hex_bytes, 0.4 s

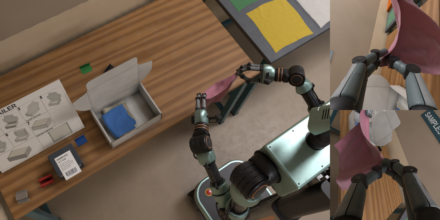R 412 1382 738, -95 26 16, -13 -82 56, 0, tips 0 -3 145, 12 3 147, -12 6 147. L 244 1398 627, 10 23 97, 31 92 -25, 0, tips 0 7 146, 12 -2 146, -12 -5 148. Base. Camera 2476, 6 93 37, 100 -6 0

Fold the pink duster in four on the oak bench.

7AA7E37E57877D0516FF48008008008008008008008008007D97B37E27DD787957FFF800800800800800800800800800800800800
